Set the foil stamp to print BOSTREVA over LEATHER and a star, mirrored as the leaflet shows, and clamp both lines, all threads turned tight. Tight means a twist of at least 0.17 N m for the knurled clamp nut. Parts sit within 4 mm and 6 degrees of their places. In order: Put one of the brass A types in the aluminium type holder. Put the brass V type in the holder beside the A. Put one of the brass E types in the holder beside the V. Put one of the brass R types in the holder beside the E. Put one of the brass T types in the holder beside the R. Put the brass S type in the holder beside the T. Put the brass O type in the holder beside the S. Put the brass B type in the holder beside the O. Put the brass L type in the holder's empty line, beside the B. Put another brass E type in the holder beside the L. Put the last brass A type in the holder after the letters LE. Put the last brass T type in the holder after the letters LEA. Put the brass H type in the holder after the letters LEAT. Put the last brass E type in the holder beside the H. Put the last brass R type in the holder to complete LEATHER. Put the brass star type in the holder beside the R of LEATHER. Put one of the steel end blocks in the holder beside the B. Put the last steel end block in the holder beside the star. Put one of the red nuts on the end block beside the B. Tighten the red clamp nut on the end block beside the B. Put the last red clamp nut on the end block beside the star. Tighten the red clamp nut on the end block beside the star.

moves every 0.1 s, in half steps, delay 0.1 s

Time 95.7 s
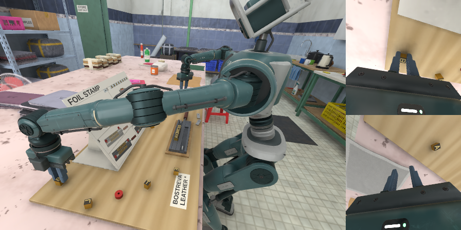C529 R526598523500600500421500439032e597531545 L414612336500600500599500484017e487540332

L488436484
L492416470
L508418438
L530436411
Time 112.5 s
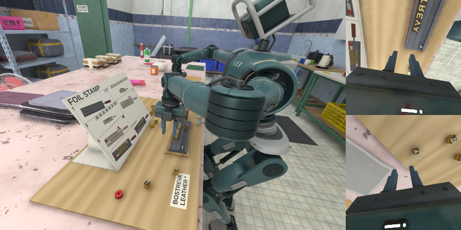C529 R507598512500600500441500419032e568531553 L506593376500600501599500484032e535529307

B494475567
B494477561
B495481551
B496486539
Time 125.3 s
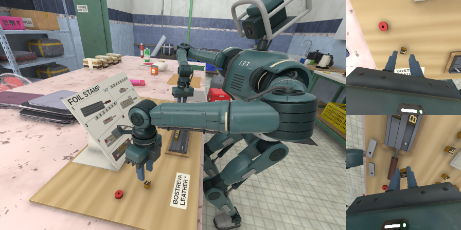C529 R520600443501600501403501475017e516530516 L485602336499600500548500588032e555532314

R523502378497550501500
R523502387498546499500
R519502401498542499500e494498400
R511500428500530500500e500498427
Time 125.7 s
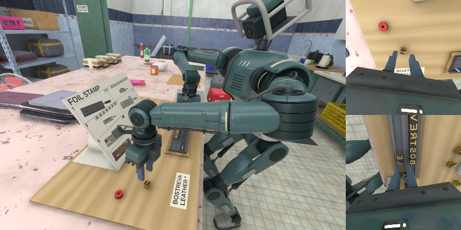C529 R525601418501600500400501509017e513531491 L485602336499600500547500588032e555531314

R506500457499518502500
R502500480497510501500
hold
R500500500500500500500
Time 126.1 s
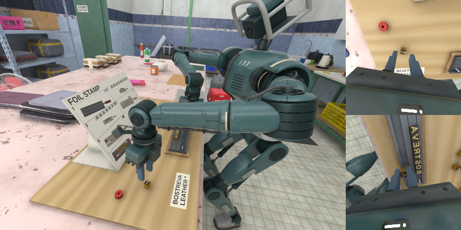C529 R526601412500600500402500518017e513531485 L485602336499600500548500588032e555531314

hold
R498502499
R491508492
R483516486503498499500
R487524490
R495530497
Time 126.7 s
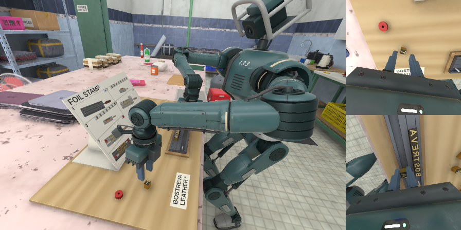C529 R524603410501600501402501517017e513533482 L485602336499600500547500588032e555531314

R500528500
R500522500
R500516500
R499514502
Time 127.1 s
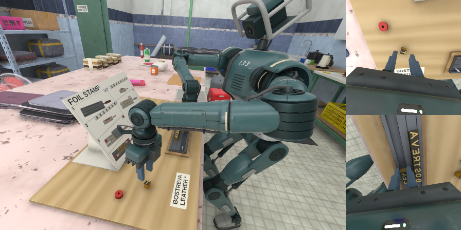C529 R524609410501600501401500517017e513536482 L485602336499600500547500588032e555531314

R501512503
R500508504
hold
R501502503
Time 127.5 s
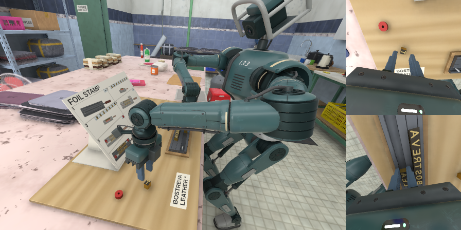C529 R524611411500600501401500517017e513537482 L485602336499600500547500588032e555531314

L500500500
hold
R499502502500500500510
R499502502500500500508
hold
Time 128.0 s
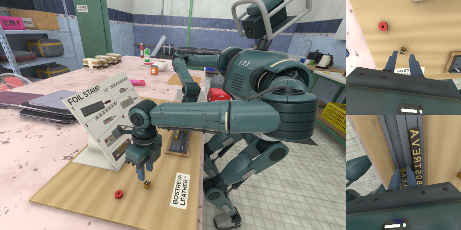C529 R524611411500600501401500517023e513537483 L485602336499600500548500588032e555531314

hold
R500498500 L500502500
R500484500 L501520503
R498468503 L502540504499500497500
R481456526500504500500 L502548501
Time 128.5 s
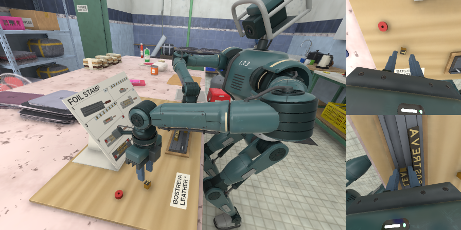C529 R524609411500600501401500517025e513535483 L485605336500600500547500588032e555533314

R457450552501510503507 L500544500
R434462575499520506500 L499530502
R423482592498530508500 L499514502500502500477
R416494600498538508500 L499504502
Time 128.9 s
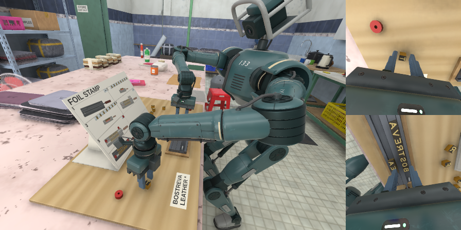C529 R513600424497600500404497528032e513530500 L485613336501600500548500588031e553536315

R413498600497544510500
R413502600496546511500e522496586
R413504598494546510500e526494579
R409504596494546510500
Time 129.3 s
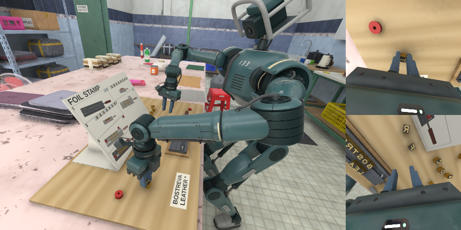C529 R494600446490599499419492558032e518529520 L485613336501600500548500588017e553536315

R406504594492546509500
R404504588491546511500
R400504583490546510500
R392504572490544510500
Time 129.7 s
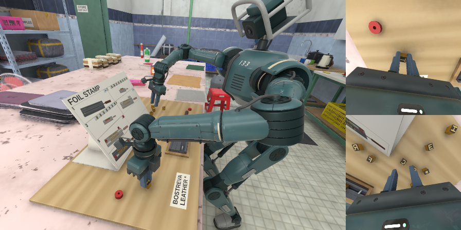C529 R473601465482598497444492583032e522532530 L485613336501600500548500588017e553536315

R387504562490544510500
R390504548488542509500
R400502538488536509500
R427502523492526507500
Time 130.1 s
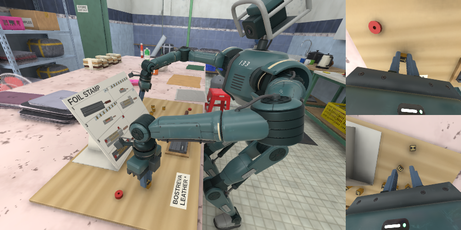C529 R449602478474597496474497597032e520536526 L485613336501600500548500588017e553536315

R455500511495516504500
R477500503498506503500
hold
hold
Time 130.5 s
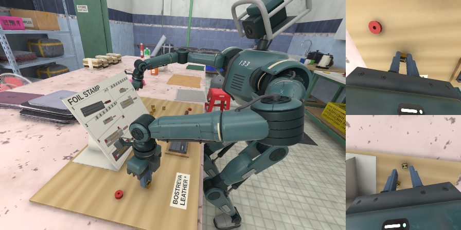C529 R440602481471596495484500599032e519537523 L485613336501600500548500588017e553536315

hold
L500490500
L502478501
L504456505502498501500
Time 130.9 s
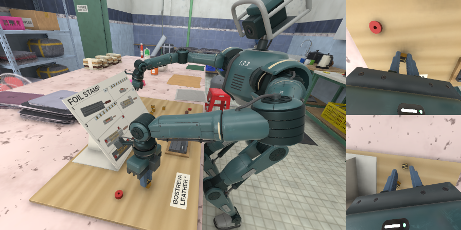C529 R440602481471596496484500599032e519537523 L485611336501600500548500588017e554535315

L509442517500496500500
L523448545500486500500
L538466575500472500500e509478496
L548480589502454501500e505482498
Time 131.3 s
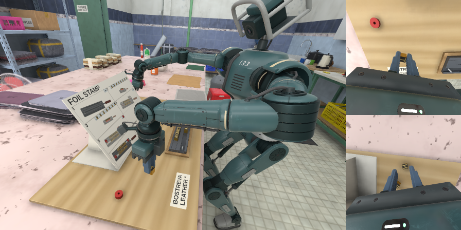C529 R440602481471596496484500599032e519537523 L490600345500600500538500593017e556530313

L550488595502440501500e498484503
L550496595503428499500e487488511
L550498595503422499500
L551500593503418499500
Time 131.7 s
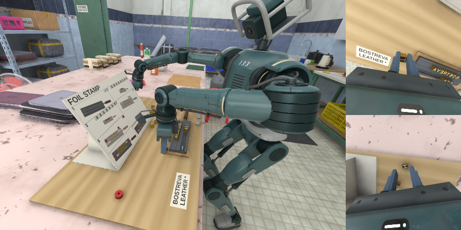C529 R440602481471596496484500599032e519537523 L502599369499600500480500598017e554528315

L550502595503418499500
L550502595503418499500
L550502595501418498500e456484542
L551502593501418498500e452486549
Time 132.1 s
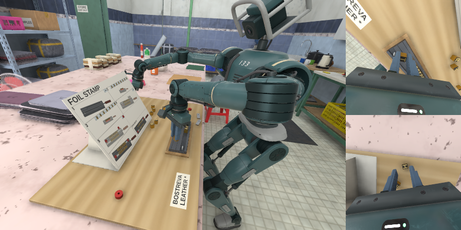C529 R440602481471596496484500599032e519537523 L512599387499600500432500574017e546525322

L549502592501420498500e452488553
L543502582503430499500e457490552
L538502567503442499500
L526500547503458499500
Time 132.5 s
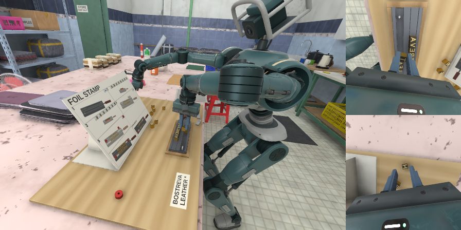C529 R440602481471596496484500599032e519537523 L522600406500600500404500527017e536523334

L515500529501474498500
L506500513500488500500
L501500503500496500500
hold
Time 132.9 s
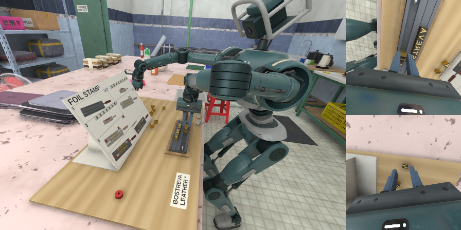C529 R440602481471596496484500599032e519537523 L524600408500600500402500518017e534523337

hold
L498508492
L495516484503500499500
L496526486
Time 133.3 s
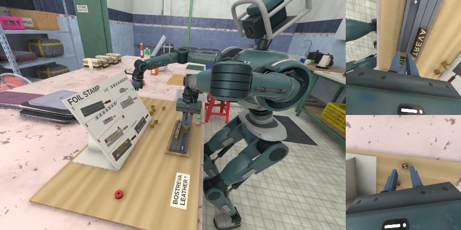C529 R440602481471596496484500599032e519537523 L523602406500600501402500518017e535525335

L498530495
L500526500
L502522501
L500518500
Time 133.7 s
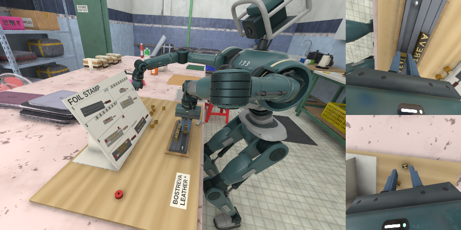C529 R440602481471596496484500599032e519537523 L523608406500600501402500518017e535528335

L500514500
L501510503
L502508505
hold
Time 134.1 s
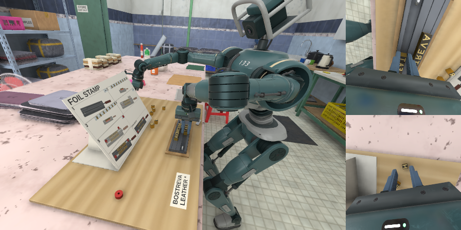C529 R441602481471596496484500599032e519537523 L523609406500600501402500518017e534529335

hold
hold
L501508503500500500510
L501508503500500500508
hold
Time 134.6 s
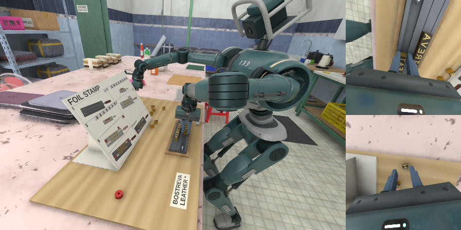C529 R441602481471596496484500599032e519537523 L523610407500600501402500518023e534530336

hold
R500502500 L500496500
R495522502500502500500 L500482500
R489542503 L502462501
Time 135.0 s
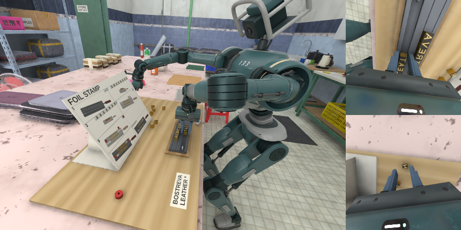C529 R440603481471596496484500599032e519538523 L523610407500600501402500518025e534529336

R486552501 L512432511500506500500e507456499
R487548499 L523406524500516500507e506442510
R491532500 L536392539500532500500e503440520
R496516500500500500477 L545390546498546499500
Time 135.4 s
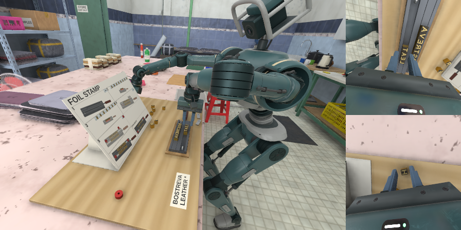C529 R437613481471596496485500599032e517544519 L527593410500600502404499527032e535518338

R497506501 L552388550497558501500
L555388554499564502500
L555390557500566500500
L555392557498568499500
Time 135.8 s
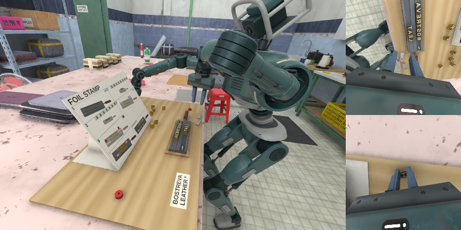C529 R437614481471596496485500599017e517544518 L538568421499600501424499565032e535506348

L555392557498568499500
L555392557500566500500
L554398556500564500500
L547412547498556499500
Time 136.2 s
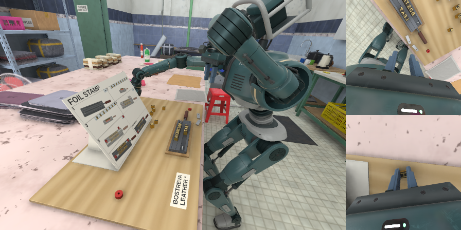C529 R437614481471596496485500599017e517544518 L550545433499600500465499594032e535496362

L527448529499534497500
L508482509501512498500
hold
hold
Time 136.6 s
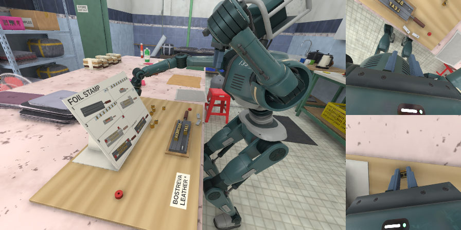C529 R437614481471596496485500599017e517544518 L555535438500600500486500599032e536493367

hold
R500486500
R503468499
R515442494
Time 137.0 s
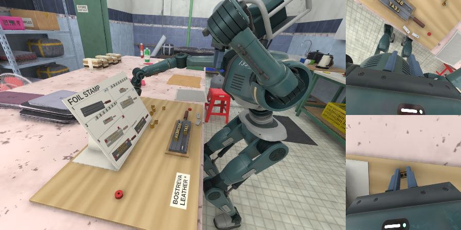C529 R437611481471596496485500599017e517542519 L555535438500600500486500599032e536493367

R535430487500496500500
R569444472501486498500e519454543
R600470458502478497500
R611490446503470495500
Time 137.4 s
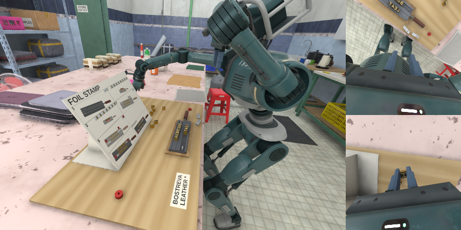C529 R451600476472596494476499597017e521534528 L555536438500600500485500599032e536494367

R610498436501462494500
R604502426501458494500
R600502417501456494500
R595502409500456496500
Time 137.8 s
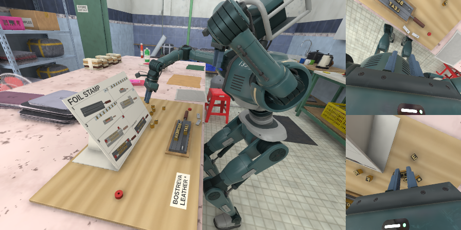C529 R471599463477597489452499588017e523532531 L555535438500600500485500599032e536494367

R592502407499456497500
R586502404499458497500
R586502401498458499500e474498444
R582502399497458501500e475494435 L500500500
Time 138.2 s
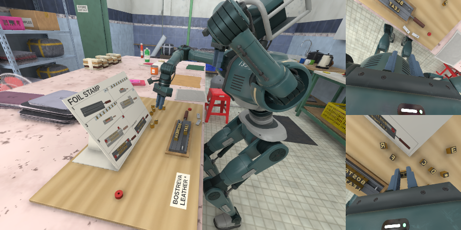C529 R491600442484597482427500568017e518532522 L555535438500600500486500599032e536494367

R582502399497458501500
R581502401497458501500
R579498402495458502500
R573500408495462502500
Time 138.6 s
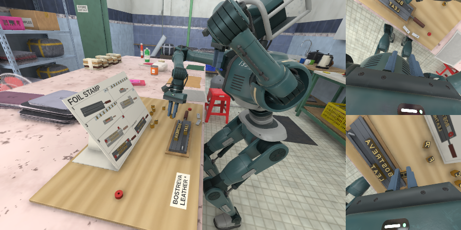C529 R511600418490596475407500538017e514532505 L555535438500600500485500599032e536494367

R565500417495466502500
R547500442496476502500
R529500466497486501500
R513500485498494499500
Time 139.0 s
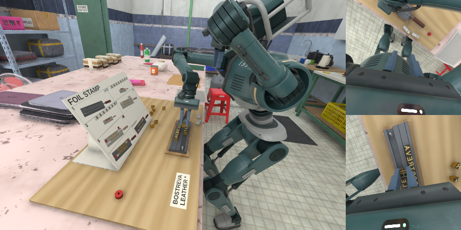C529 R521600405494596472402500520017e512534493 L555535438500600500485500599032e536494367

hold
hold
hold
hold
R499508493502498501500
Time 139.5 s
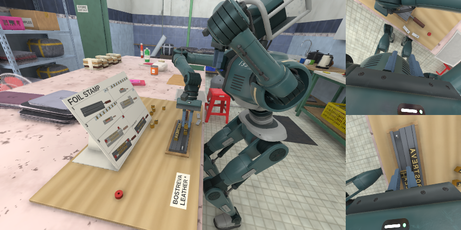C529 R522600404495596471402500519017e512534493 L555535438500600500485500599032e536494367

R498518487
R497528489
R498534495
R498530499
